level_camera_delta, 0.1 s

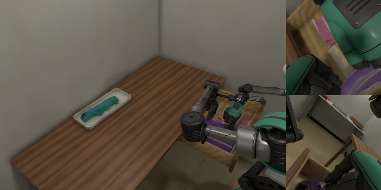R 434 894 822, -18 95 -24, -60 -30 -74, 0, tips 13 35 126, 23 45 124, 6 48 126, -10 43 56, -22 42 51. L 338 892 900, -28 90 -34, -57 -43 -70, 0, tips 15 -37 125, 24 -49 125, 7 -49 126, -10 -43 56, -22 -42 51. Base. Camera 1708, -2 62 78, 100 4 0

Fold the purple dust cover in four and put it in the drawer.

R509509511500500500500t505534485i496491495m498486492r500500500l500500500 L508509511500500500500t503470487i497512494m498515491r500500500l500500500 B500500500
